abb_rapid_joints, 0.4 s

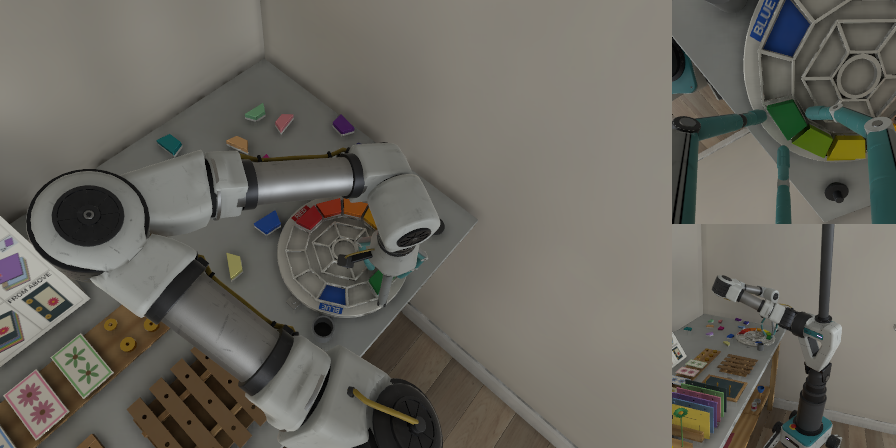R joints 131 39 69 138 -105 -69 -59, -55 -454 48, -11 -3 -99, -51 -86 8, 50, tips 0 -29 199, 31 18 201, -26 14 200. Torso joints 192. Base. Camera 178 -226 818, -20 -42 -88, -95 30 7
MoveAbsJ [131.0,39.4,68.8,137.6,-104.6,-69.0,-58.7], vmax, fine, tool0;
g_MoveTo 50.5;
Set_thumb [0.0,-29.2,199.1];
Set_index [30.9,17.8,200.8];
Set_middle [-26.4,14.4,199.8];
Set_torso [192.3];
Set_base [0.0,0.0,0.0];

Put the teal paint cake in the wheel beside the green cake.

MoveAbsJ [126.3,29.3,74.3,127.9,-107.9,-74.1,-44.3], vmax, fine, tool0;
g_MoveTo 57.7;
Set_thumb [0.0,-34.5,199.2];
Set_index [30.9,17.8,199.8];
Set_middle [-30.3,17.1,199.0];
Set_base [0.0,-0.1,0.0];
